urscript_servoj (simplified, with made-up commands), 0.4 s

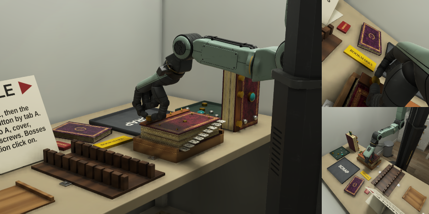R joints -36 -6 101 1 -58 0, 436 289 91, 0 0 -100, 80 60 0, 6, tips 22 38 128, 24 73 130, 8 54 76, -13 51 67. Torso joints 825. Base. Camera -1068 545 535, 95 -18 -26, -18 -98 1
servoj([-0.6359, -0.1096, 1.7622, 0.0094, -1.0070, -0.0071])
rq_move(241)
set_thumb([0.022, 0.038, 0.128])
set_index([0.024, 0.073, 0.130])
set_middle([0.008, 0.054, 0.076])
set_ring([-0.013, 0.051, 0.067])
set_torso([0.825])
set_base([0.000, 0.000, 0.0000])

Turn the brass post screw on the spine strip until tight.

servoj([-0.7894, -0.0991, 1.7499, -0.3614, -1.1051, 0.6238])
rq_move(255)
set_thumb([0.024, 0.046, 0.125])
set_index([0.025, 0.067, 0.127])
set_middle([0.008, 0.053, 0.076])
set_ring([-0.013, 0.051, 0.068])
set_base([0.000, 0.000, 0.0001])
